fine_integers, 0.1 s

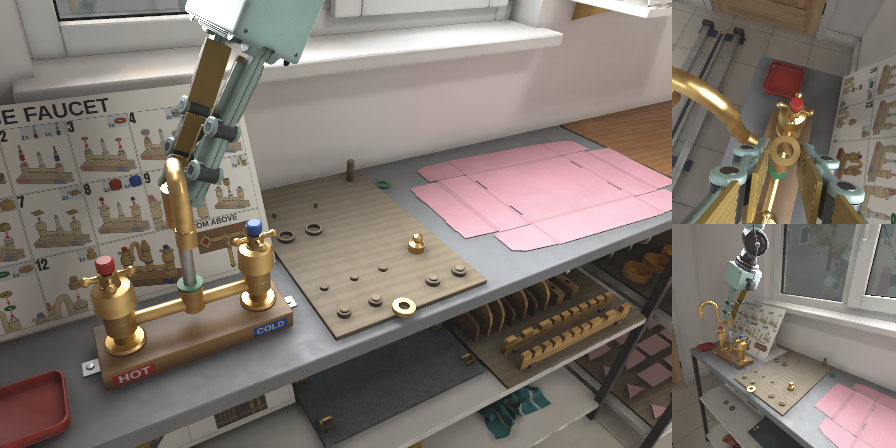R 616 515 1023, -6 46 -88, 99 14 1, 29. Camera 109 617 1303, 71 -42 -56, -48 -87 5
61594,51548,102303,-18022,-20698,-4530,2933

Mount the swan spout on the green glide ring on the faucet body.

61622,51464,101770,-17997,-20632,-4545,1934
